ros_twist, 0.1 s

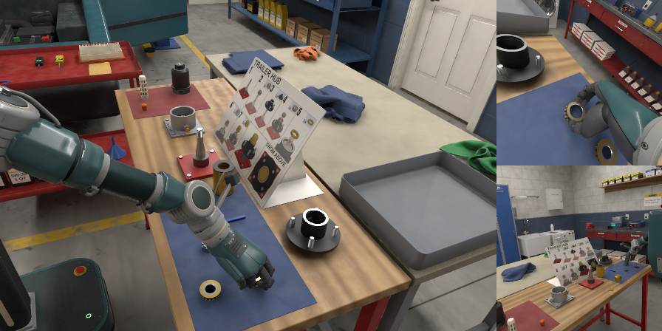R 496 -605 18, 23 12 -97, 44 -90 -1, 37, tips 15 21 124, 24 74 125, 6 74 125, -10 40 63, -21 39 57. Base. Camera 237 -1024 633, 41 71 -57, 88 -47 4

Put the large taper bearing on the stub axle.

twist: {linear: {x: 0.002, y: 0.000, z: 0.049}, angular: {x: 0.00, y: 0.00, z: 0.00}}
gripper: {position: 0.022}
thumb: {thumb_x: 0.000, thumb_y: 0.000, thumb_z: 0.000}
index: {index_x: 0.000, index_y: 0.000, index_z: 0.000}
middle: {middle_x: 0.000, middle_y: 0.000, middle_z: 0.000}
ring: {ring_x: 0.000, ring_y: 0.000, ring_z: 0.000}
little: {little_x: -0.006, little_y: -0.010, little_z: -0.005}
cmd_vel: {linear: {x: 0.000, y: 0.000}, angular: {z: 0.00}}
